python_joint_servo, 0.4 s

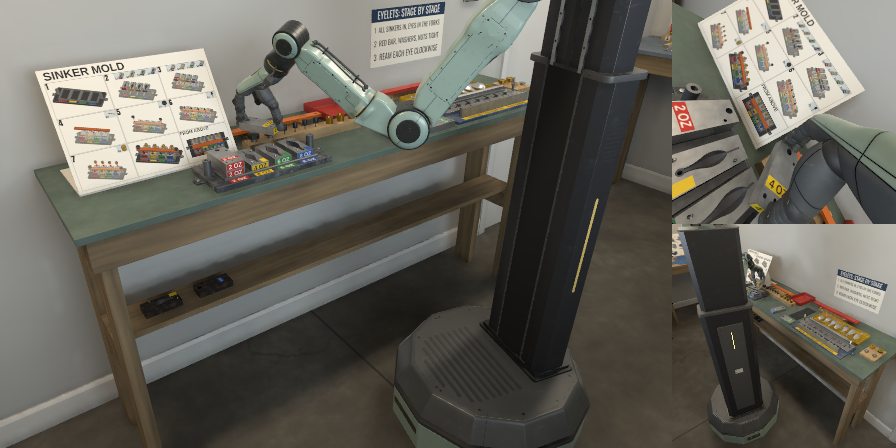R joints 31 28 102 -21 -95 5, 577 -378 959, -16 -16 -97, 66 -75 2, 103, tips 19 -3 149, 30 120 151, 8 118 150, -14 51 67. Torso joints 621. Base. Camera 881 979 1420, -31 -81 -49, -93 36 -1
arm.servo_j([0.538, 0.487, 1.786, -0.372, -1.659, 0.088])
arm.gripper.move(0.103)
arm.move_thumb(0.019, -0.003, 0.149)
arm.move_index(0.030, 0.120, 0.151)
arm.move_middle(0.008, 0.118, 0.150)
arm.move_ring(-0.014, 0.051, 0.067)
torso.move(0.621)
base.move(0.000, 0.000, 0.000)

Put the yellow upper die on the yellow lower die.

arm.servo_j([0.323, 0.605, 1.582, -0.675, -1.831, 0.559])
arm.gripper.move(0.088)
arm.move_thumb(0.020, 0.037, 0.148)
arm.move_index(0.030, 0.103, 0.155)
arm.move_middle(0.007, 0.097, 0.149)
